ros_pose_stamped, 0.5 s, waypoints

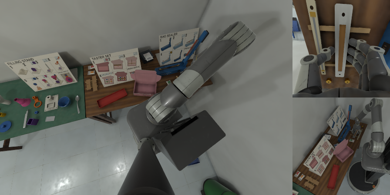R 250 -503 25, 0 0 -100, 97 -26 0, 38, tips 0 -32 176, 30 30 178, 0 30 178, -30 30 178. Camera -12 128 913, 31 -18 -93, -51 -86 0
pose: {position: {x: 0.2500, y: -0.5034, z: 0.0251}, orientation: {x: -0.793, y: -0.609, z: 0.000, w: 0.001}}
gripper: {position: 0.0381}
thumb: {thumb_x: 0.0000, thumb_y: -0.0316, thumb_z: 0.1756}
index: {index_x: 0.0303, index_y: 0.0298, index_z: 0.1779}
middle: {middle_x: 0.0000, middle_y: 0.0298, middle_z: 0.1779}
ring: {ring_x: -0.0303, ring_y: 0.0297, ring_z: 0.1780}

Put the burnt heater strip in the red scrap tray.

pose: {position: {x: 0.2501, y: -0.5033, z: 0.0252}, orientation: {x: -0.793, y: -0.609, z: 0.001, w: -0.001}}
gripper: {position: 0.0498}
thumb: {thumb_x: 0.0000, thumb_y: -0.0377, thumb_z: 0.1756}
index: {index_x: 0.0303, index_y: 0.0348, index_z: 0.1779}
middle: {middle_x: 0.0000, middle_y: 0.0347, middle_z: 0.1779}
ring: {ring_x: -0.0303, ring_y: 0.0347, ring_z: 0.1780}
